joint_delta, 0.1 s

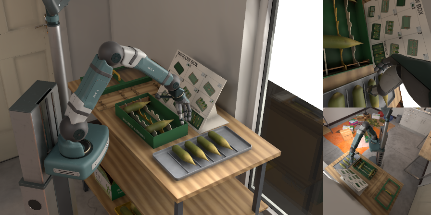R joints -46 27 106 21 -39, 445 386 985, 23 -31 -92, 21 94 -26, 48, tips 15 15 125, 23 78 126, 7 78 125. Torso joints 655. Base. Camera 772 -1388 2199, -20 82 -54, 97 24 0

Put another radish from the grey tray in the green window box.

R564527499390630499t500500500i500500500m500500500 B500500500
